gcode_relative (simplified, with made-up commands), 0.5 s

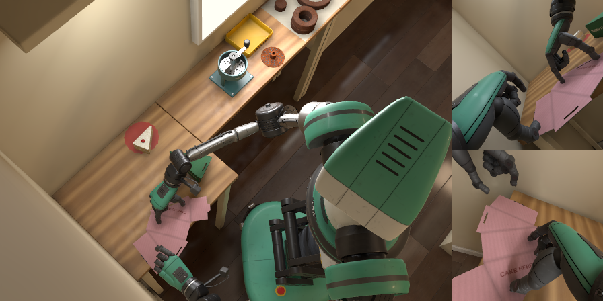R 517 -100 15, -15 25 -96, 83 56 2, 60, tips 15 -7 123, 15 92 127, 6 43 75, -10 40 67, -22 39 60. L 537 56 60, 47 -41 -78, -48 63 -61, 41, tips 15 -8 117, 15 -86 118, 6 -43 74, -10 -40 66, -22 -39 59. Base. Camera 426 299 1635, -7 -35 -93, -100 8 4

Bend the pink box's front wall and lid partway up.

T1 G91 G1 X0.0 Y0.0 Z0.0 A0.0 B0.0 C0.0 S55.8
T1 M100 (index) 1.2 0.7 0.7
T2 G91 G1 X13.6 Y13.7 Z-27.2 A0.0 B-0.3 C-0.3 S40.9
